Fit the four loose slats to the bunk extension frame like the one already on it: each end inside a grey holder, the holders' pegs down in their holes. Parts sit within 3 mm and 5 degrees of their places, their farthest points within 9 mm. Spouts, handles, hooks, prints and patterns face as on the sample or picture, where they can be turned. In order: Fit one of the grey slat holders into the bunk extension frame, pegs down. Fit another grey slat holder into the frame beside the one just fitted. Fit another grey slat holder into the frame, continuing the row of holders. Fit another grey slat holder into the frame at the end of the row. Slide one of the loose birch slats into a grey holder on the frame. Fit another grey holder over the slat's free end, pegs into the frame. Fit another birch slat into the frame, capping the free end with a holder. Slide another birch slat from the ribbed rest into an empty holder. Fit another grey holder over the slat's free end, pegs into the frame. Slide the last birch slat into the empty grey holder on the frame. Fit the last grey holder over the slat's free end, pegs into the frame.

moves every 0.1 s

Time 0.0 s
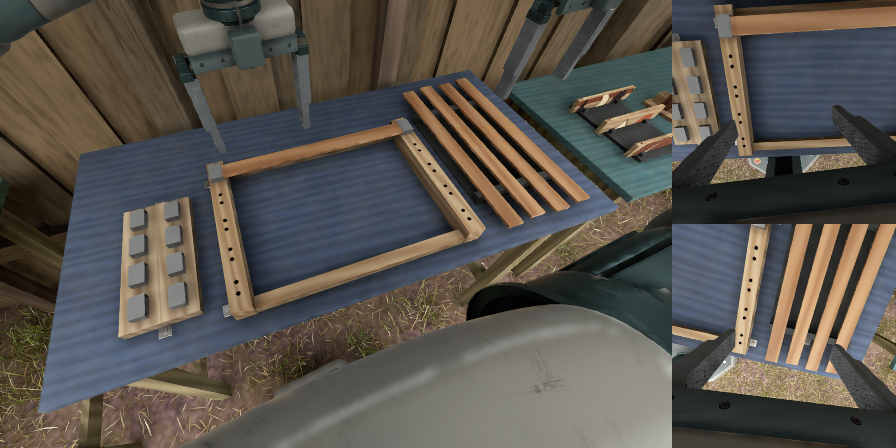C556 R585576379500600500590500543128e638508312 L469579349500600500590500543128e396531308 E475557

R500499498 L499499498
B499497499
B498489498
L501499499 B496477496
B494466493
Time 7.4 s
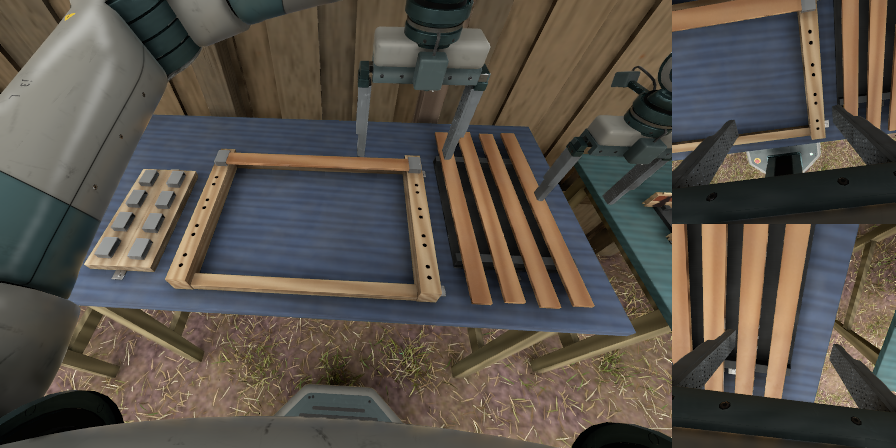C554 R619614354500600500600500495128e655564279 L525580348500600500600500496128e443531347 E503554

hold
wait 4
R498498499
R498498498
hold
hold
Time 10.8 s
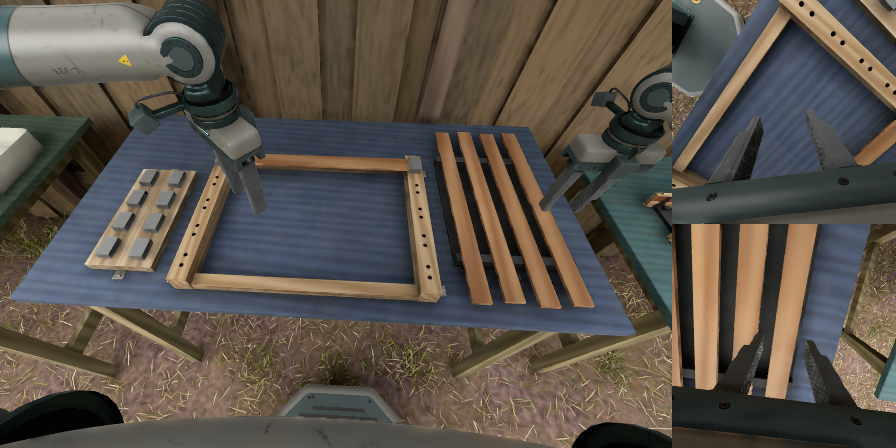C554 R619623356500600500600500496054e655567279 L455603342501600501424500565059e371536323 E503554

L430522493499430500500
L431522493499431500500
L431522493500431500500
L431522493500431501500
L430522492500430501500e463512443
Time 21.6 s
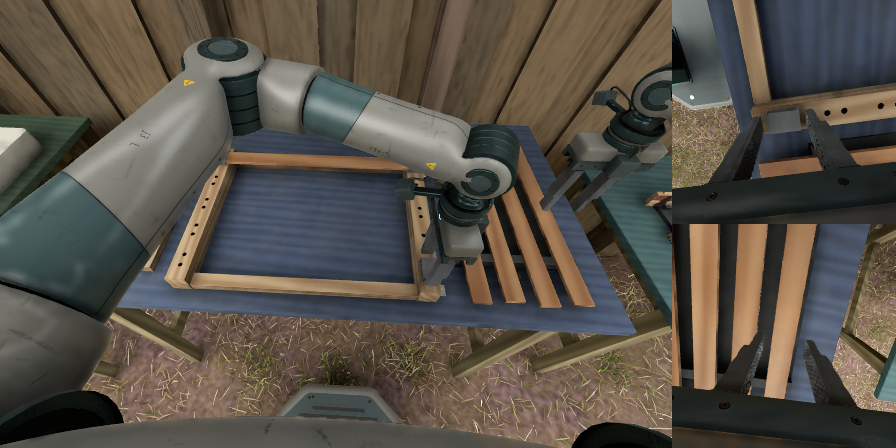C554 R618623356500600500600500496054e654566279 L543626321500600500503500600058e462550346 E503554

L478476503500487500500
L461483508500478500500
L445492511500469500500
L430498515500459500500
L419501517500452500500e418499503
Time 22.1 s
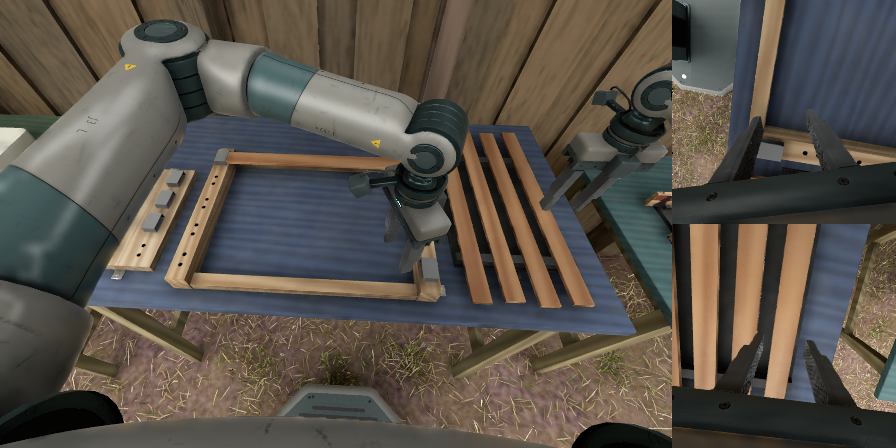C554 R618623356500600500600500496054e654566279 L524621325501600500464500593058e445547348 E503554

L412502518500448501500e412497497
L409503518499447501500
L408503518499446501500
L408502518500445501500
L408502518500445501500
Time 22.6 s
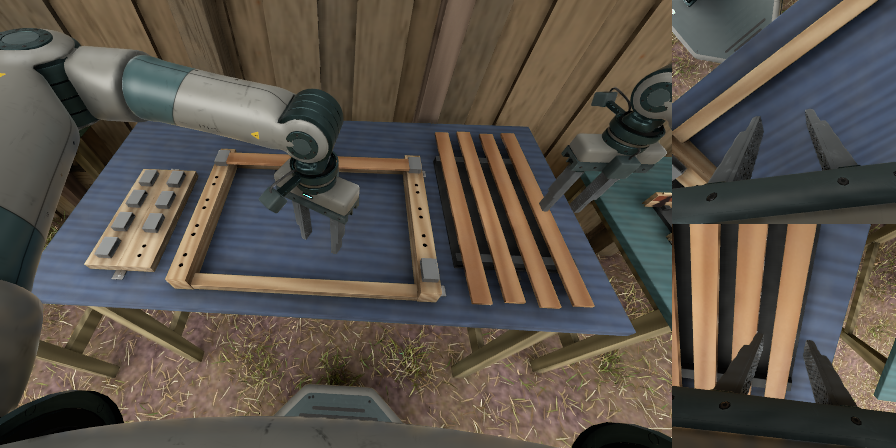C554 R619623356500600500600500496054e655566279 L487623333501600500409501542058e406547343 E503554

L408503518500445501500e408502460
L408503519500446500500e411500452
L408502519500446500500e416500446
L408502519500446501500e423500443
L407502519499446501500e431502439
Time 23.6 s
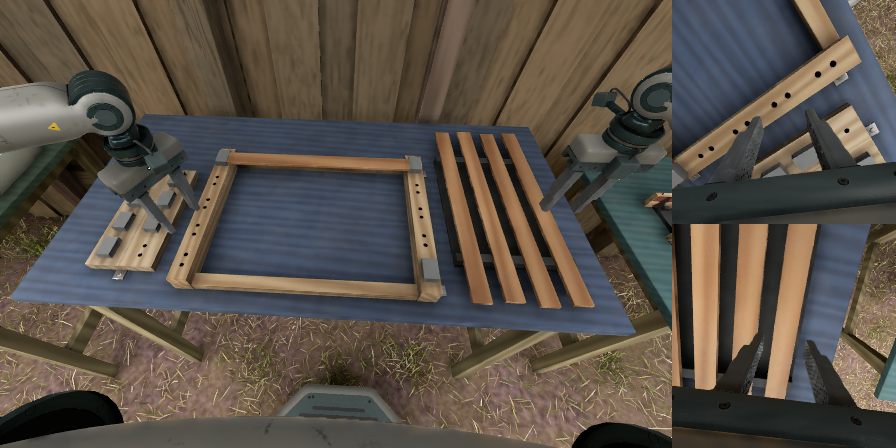C554 R619623356500600500600500496054e655566279 L412626349501600500457500410058e348549297 E503554

L429501514500458501500e480501464
L445501511501468501500e487500475
L461500508501477501500
L478500504501487501500
L489500502
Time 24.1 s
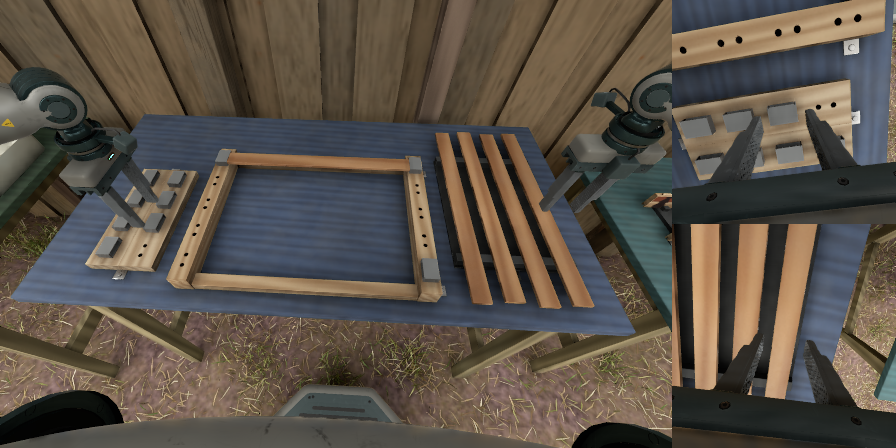C554 R619624356500600500600500496054e655566279 L393627353501600500495500400058e342549285 E503554

hold
L499499500500499500500
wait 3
L500499499
hold
L501499499
hold
hold
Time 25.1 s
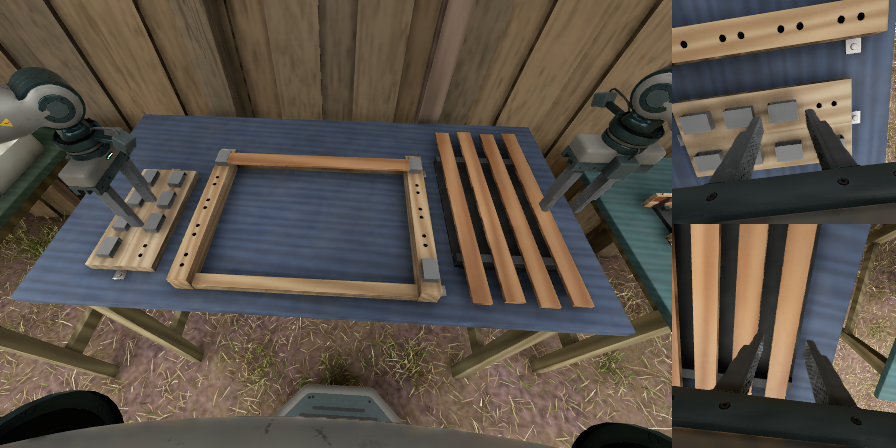C554 R619624356500600500600500496054e655566279 L393627353500600500496500400058e341549285 E503554

L502504499
L502510500500501501500
L502521500
L501528500
L500526499
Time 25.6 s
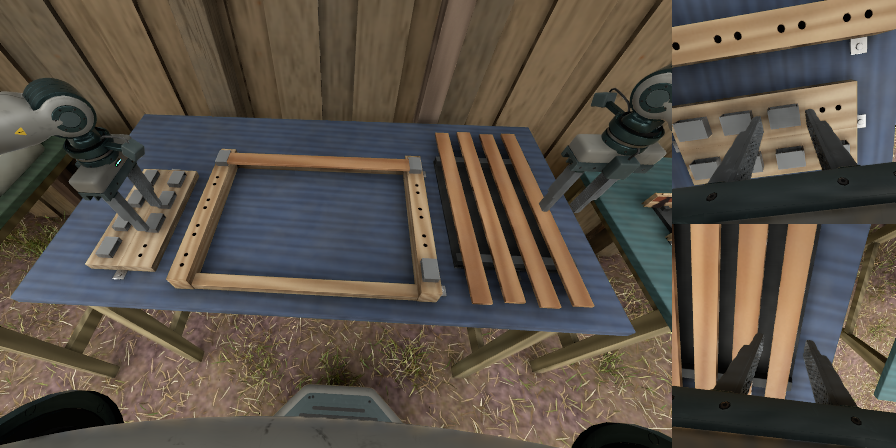C554 R619624356500600500600500496054e655566279 L393632353500600500495500400058e342551287 E503554

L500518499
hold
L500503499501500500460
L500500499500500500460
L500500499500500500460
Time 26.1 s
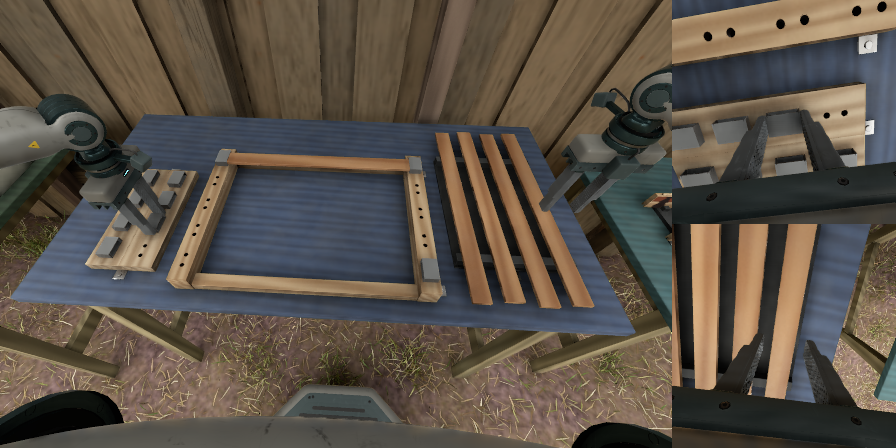C554 R619624356500600500600500496054e655566279 L393637353500600500495500400044e342552287 E503554

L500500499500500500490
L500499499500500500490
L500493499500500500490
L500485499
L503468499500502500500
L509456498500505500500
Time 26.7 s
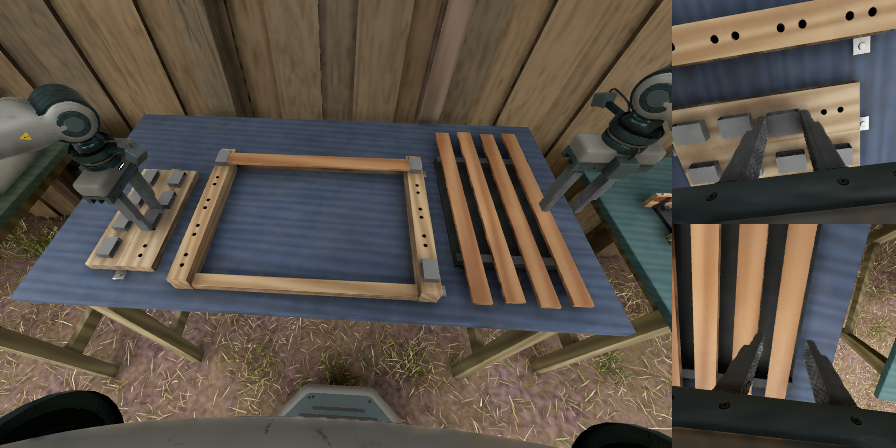C554 R619624356500600500600500496054e655566279 L394631353500600500494500400044e342551286 E503554

Re499501502 L522458497500513500500e505486510
L535468496500521500500e510487519
L554483494500532500500
L568492493500540500500
L581497491499548500500
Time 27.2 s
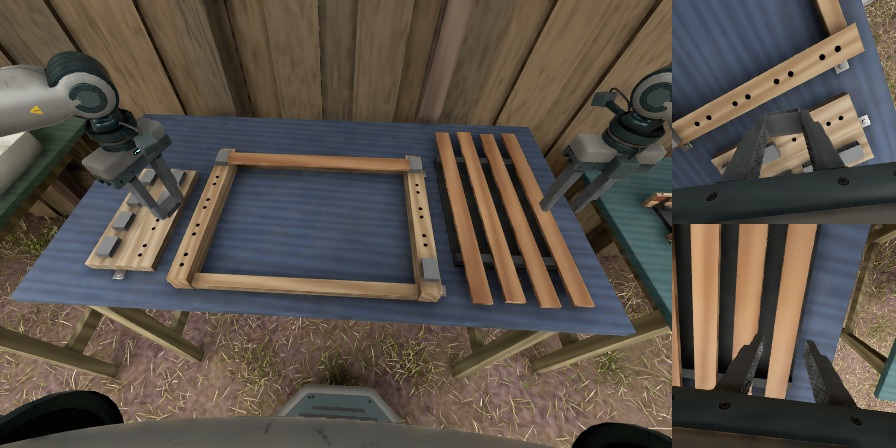C554 R619623356500600500600500496054e655566280 L413621352499600501457500410044e347547295 E503554

L588499490499552500500e543499560
L592499489499554499500e551499563
L593499489500555499500e559498563
L593499489500555499500e564500561
L593500489500555499500e572500559
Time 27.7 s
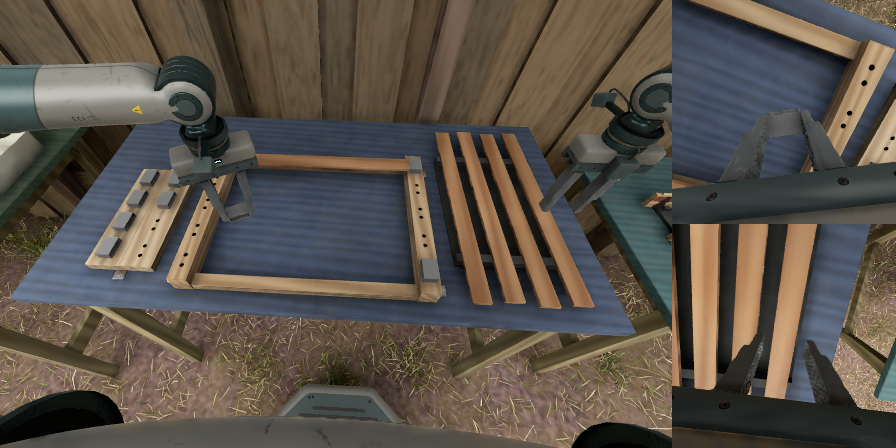C554 R619624356500600500600500496054e655566279 L450621348499600500406499467044e367546320 E503554

L593499489500555499500e576501554
L593499489500555499500e581500549
L592499489500555499500e586502543
L592499489500555499500e589501537
Re498502503 L592499489500555499500e591501530
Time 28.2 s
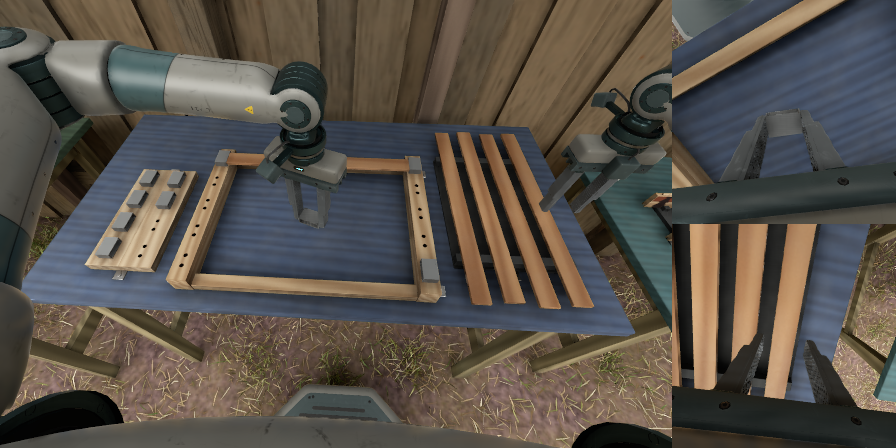C554 R619624356500600500600500496054e655567279 L489622345499600500410499544044e401547341 E503554

L592500489500555499500e592503523
Re499503502 L592500489500555499500e593503516
L592499490500555499500
L587499490500553499500
L580500491500549499500
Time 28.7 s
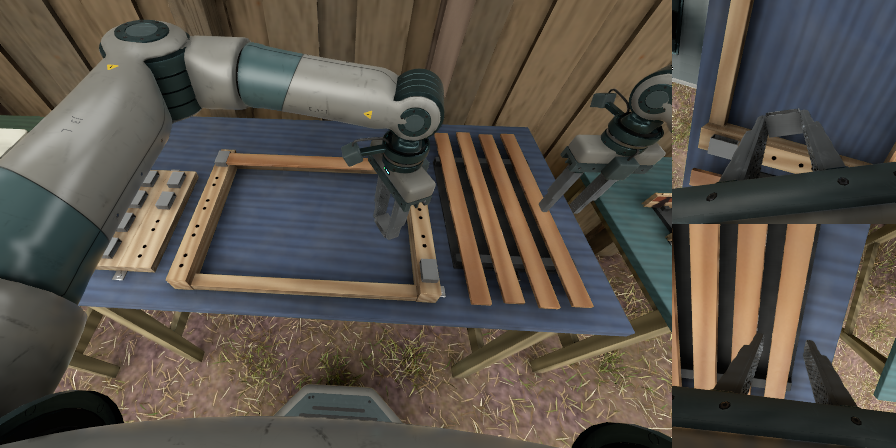C554 R619624356500600500600500496054e655567279 L526622341499600499467500595044e439547348 E503554

L567505493501540498500
L552511494501531498500
L533515497501521499500
L519515498500513499500
L508511499
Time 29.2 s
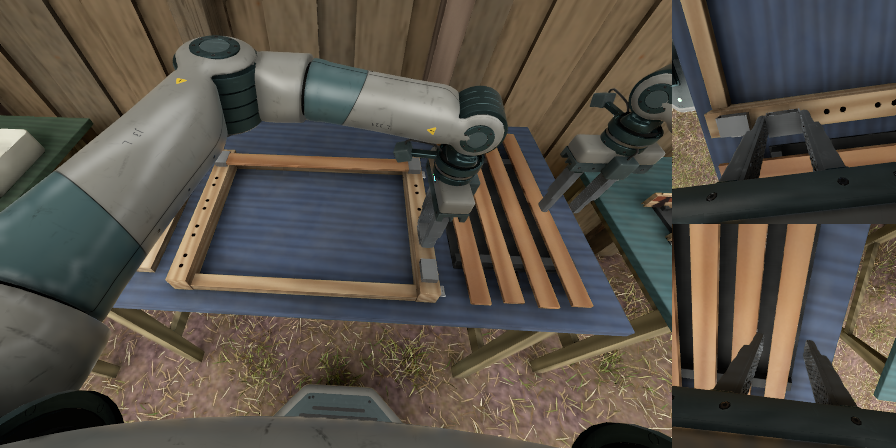C554 R618624356500600500600500496054e654567279 L544626340499600500505500600044e460550346 E503554

L503506499
hold
hold
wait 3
L498499499
L497499499
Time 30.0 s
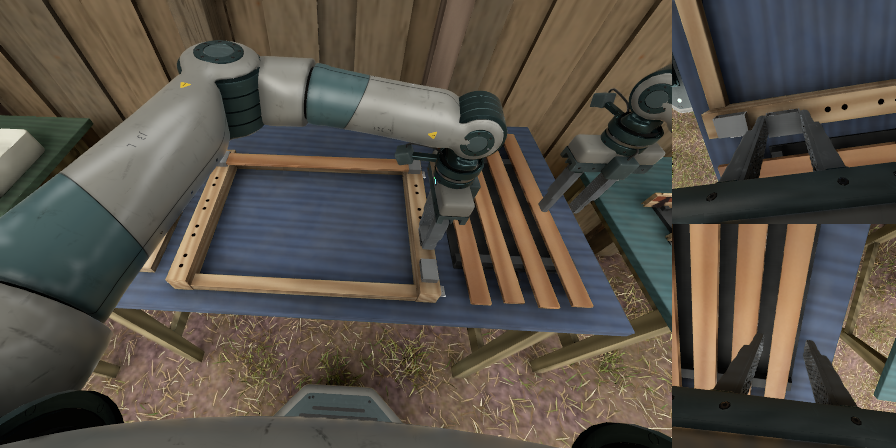C554 R618624356500600500600500496054e654567279 L545628339500600500505500600044e460552346 E503554

hold
hold
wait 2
L498500500
L498502500501499500500
L498506500
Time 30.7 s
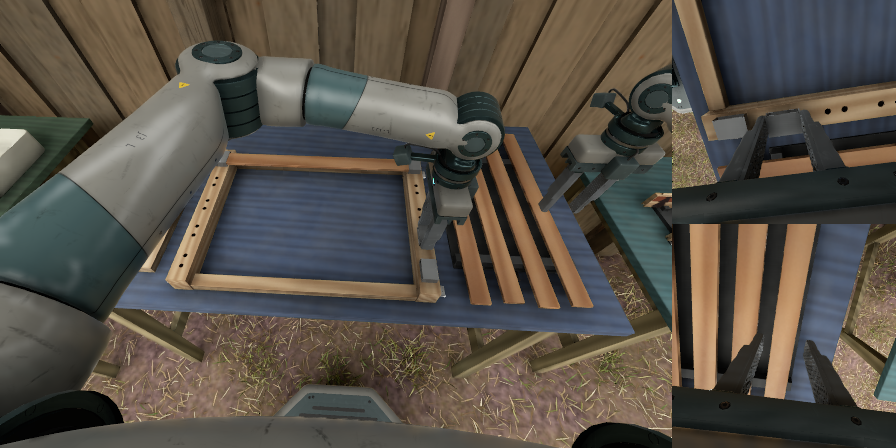C554 R618624356500600500600500496054e655567279 L544628340500600500505500600044e460552346 E503554

L498511500
L499515500
L499518500
L499521500
L499521500
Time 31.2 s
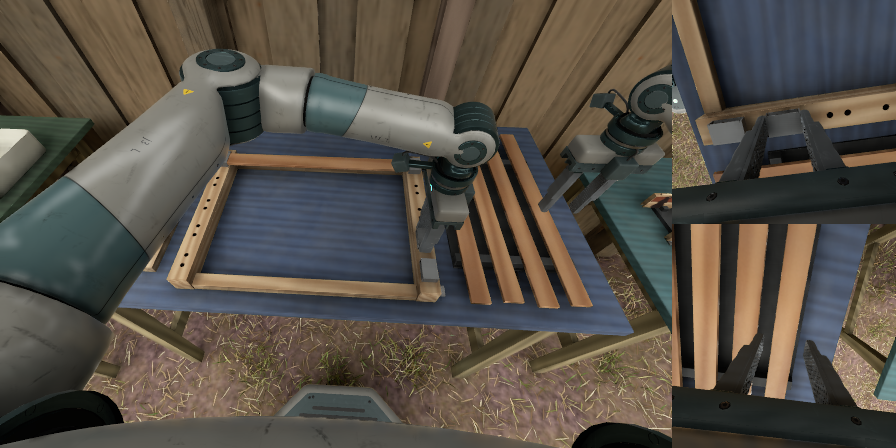C554 R619624356500600500600500496054e655567280 L545632341500600501505499600044e460554347 E503554

hold
L499516499
L499510499
L499503499
L499499499
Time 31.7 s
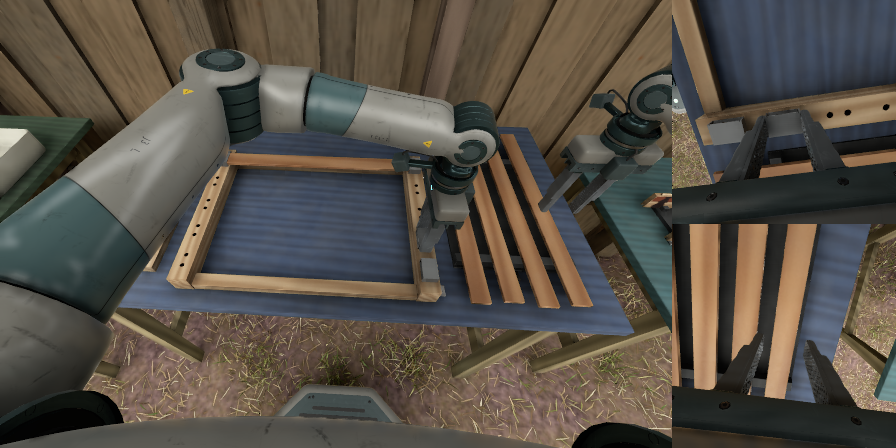C554 R619624356500600500600500496054e655567280 L545631340500600501504499600044e460554346 E503554

L499497499
hold
hold
hold
hold
hold
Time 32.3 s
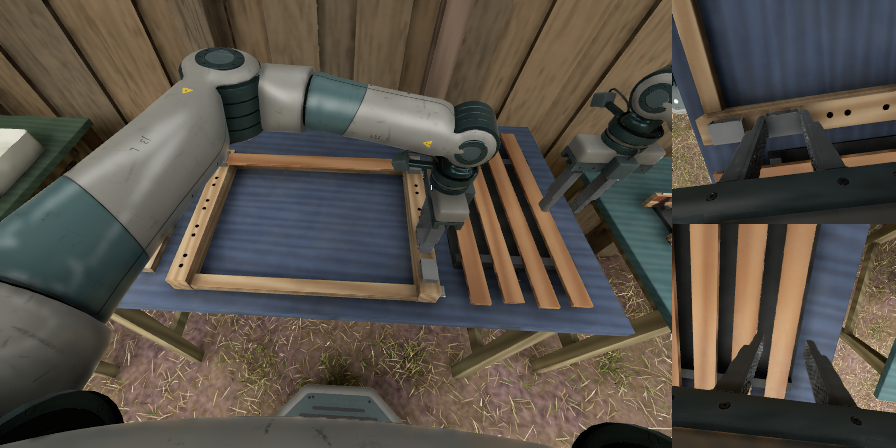C554 R618624356500600500600500496054e654567279 L544631340500600501505499600044e460554346 E503554

L499497499500500500514
hold
hold
hold
L498495500
L497486500500499500500
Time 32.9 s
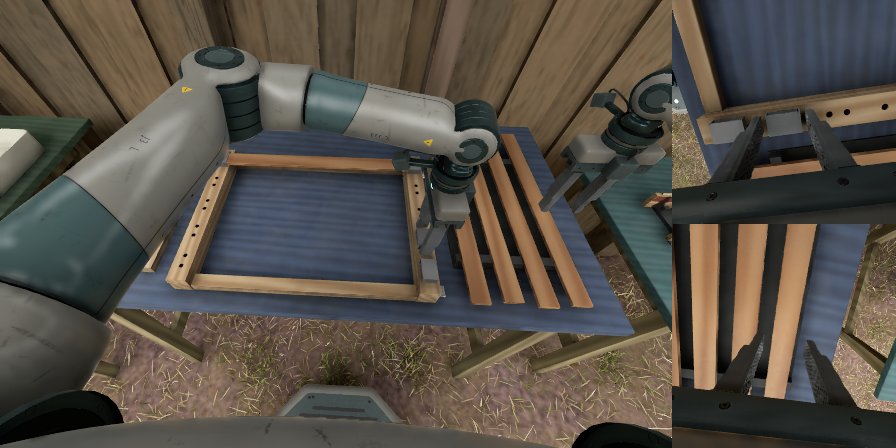C554 R618624356500600500600500496054e655567279 L544631340500600500505500600058e460553346 E503554

L492478501500496500500
L484475502500491500500
L470479505500483500500
L454487508500473500500
L437495512500463500500
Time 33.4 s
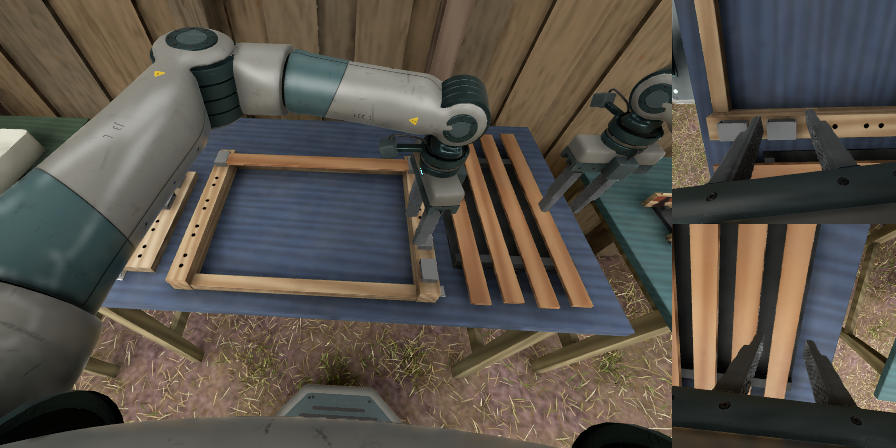C554 R618624356500600500600500496054e654567279 L536622342500600501488499599058e451548347 E503554

L423500515500455500500
L414502517500450500500
L410502518500447500500e412500493
L409502518499446500500e412500487
L408502518499445500500e413498480
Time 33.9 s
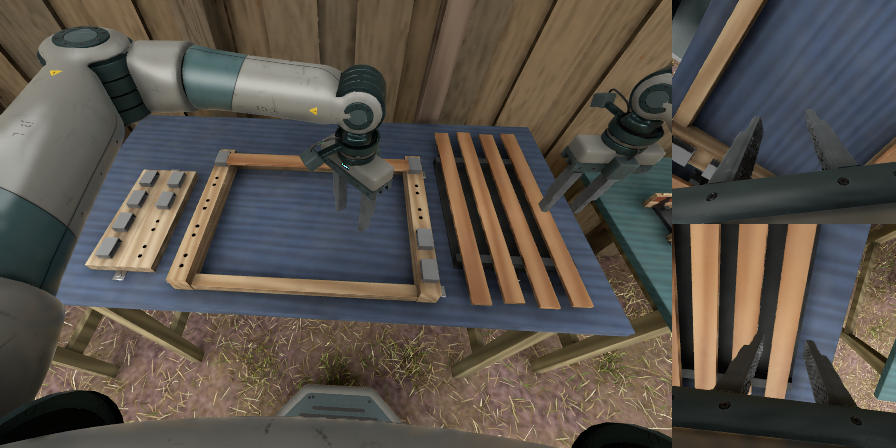C554 R619624356500600500600500496054e655567279 L502623349500600501427500568058e417548346 E503554

L408502518500445500500e415502475
L407502518500445501500e418502469
L408502518500446501500e422502465
L408503518500446501500e427501460
L408503518500446500500e432502457
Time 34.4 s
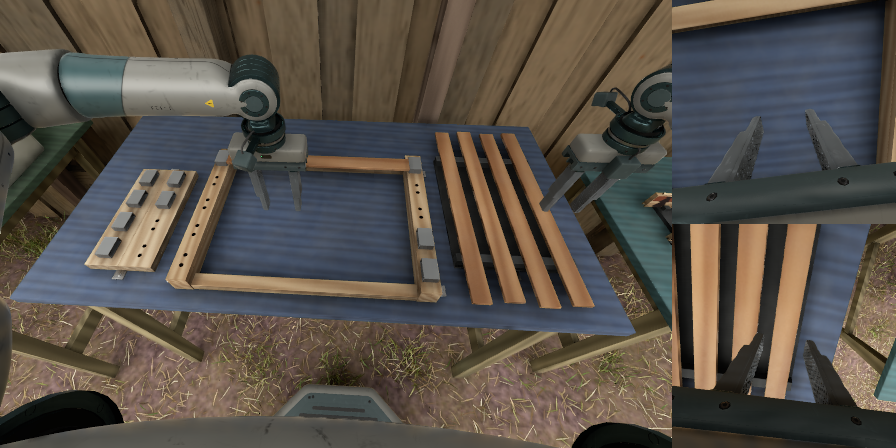C554 R619623356500600500600500496054e655566279 L465624356500600500400500496058e383548332 E503554

L408502518500445500500e437502454
L407502518500445500500e443502453
L407502518500445501500e450501454
L408502518500446501500
L410502518500447501500
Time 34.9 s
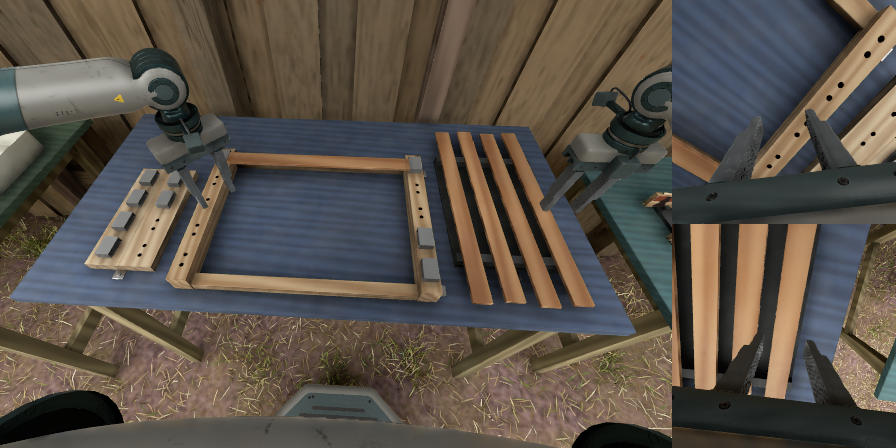C554 R619623356500600500600500496054e655566279 L427625364500600500433500426058e359548312 E503554

L415502517500450500500
L423502515500455500500
L438501512500463501500
L454500509500473501500
L471500505501483501500
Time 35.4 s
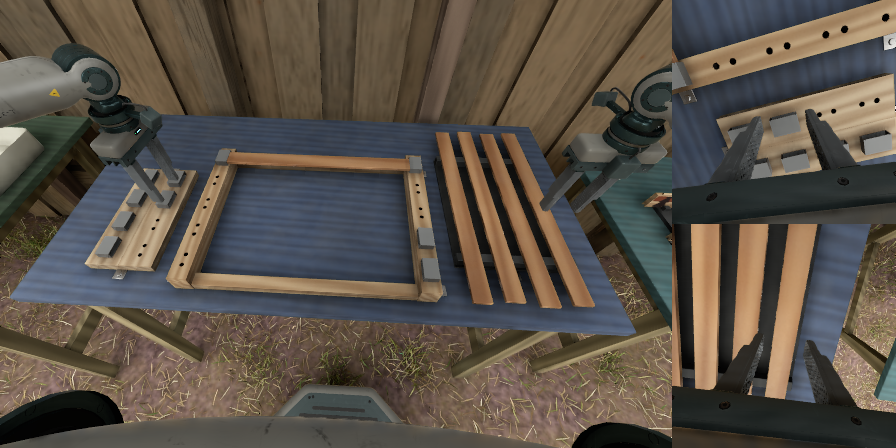C554 R619623356500600500600500496054e656566279 L397626370501600500488500401058e350549300 E503554

L484500503501491501500e498497498
hold
hold
hold
L500499499500500500500
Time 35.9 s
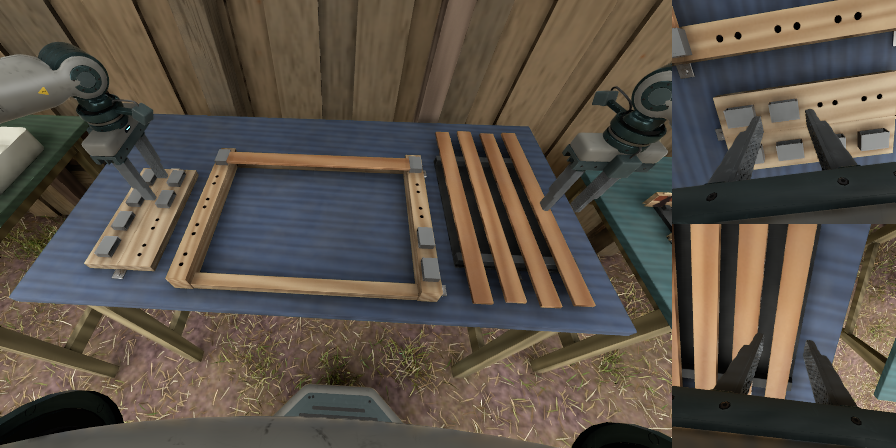C554 R619623356500600500600500496054e655566279 L393626371500600500496500400058e349548298 E503554

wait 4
L501499499
hold
hold
L502504499
L502510498
L502521498
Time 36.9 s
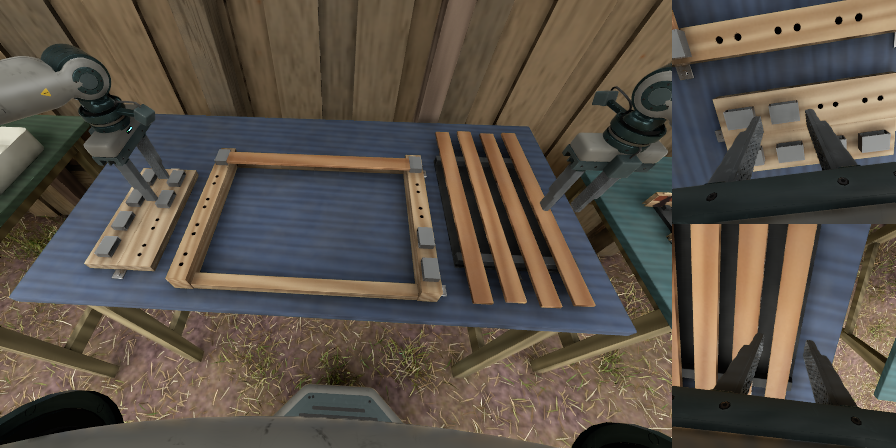C554 R619623356500600500600500496054e655566279 L394627371500600500496500400058e349549299 E503554

L501529498
L500527499
L500519499
L500509500
L500503499500500500460
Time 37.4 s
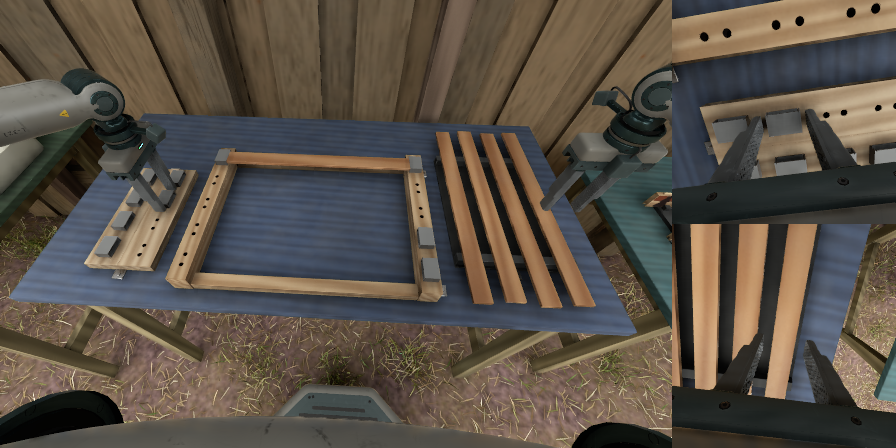C554 R619623356500600500600500496054e655566279 L394636371500600500496500400058e349552299 E503554

L500500499500500500460
L500499499500500500460
L500499499500500500490
L500498499500500500490
L500493499500500500490
L501484499
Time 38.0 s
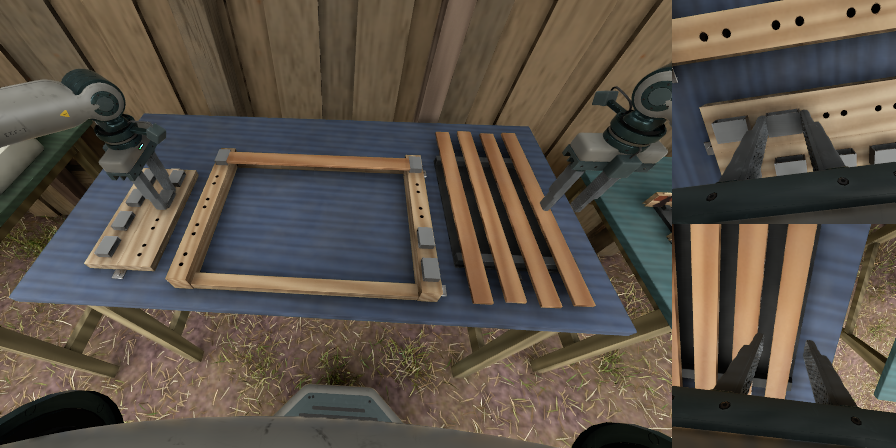C554 R619623356500600500600500496054e655566279 L394635371500600500496500400044e349552300 E503554

L504468499501502500500
L509456498500505500500
L521457497500513500500
L535467496500521500500e511488516
L553482494500532500500e519492526
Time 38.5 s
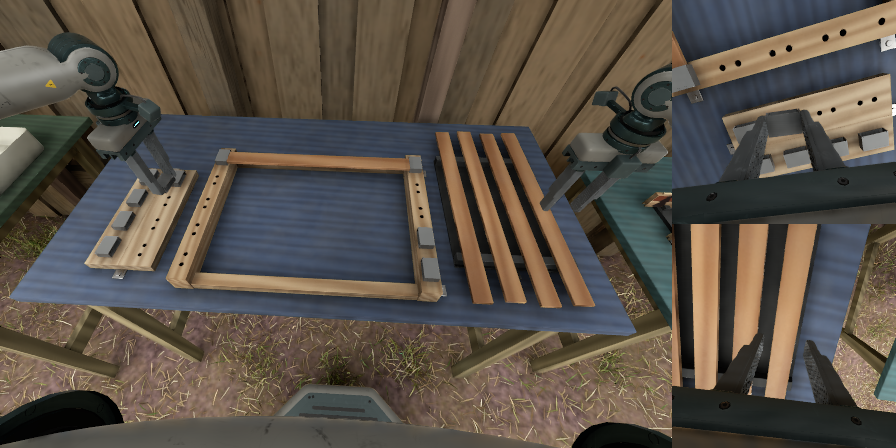C554 R619623356500600500600500496054e655567279 L402621370500600500480500402044e350548301 E503554

L569492494500541500500e527495535
L581497492500548500500e536497543
L588498491500552500500e542500547
L591499490500554500500e549499549
L592499490500555500500
